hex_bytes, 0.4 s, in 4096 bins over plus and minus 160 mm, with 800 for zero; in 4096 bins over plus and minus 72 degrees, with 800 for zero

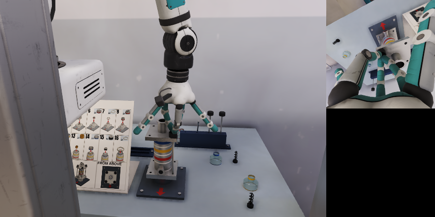R 30 299 666, -5 100 6, -13 -7 99, 5, tips 0 -9 146, 111 -36 130, 5 9 146, -7 11 148, -111 -36 130. Base. Camera 520, 0 34 94, 100 1 0

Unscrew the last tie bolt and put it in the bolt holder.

80B8068007FA7F92F0EB68007F281380080080081880580B7B180C823800800800800800800
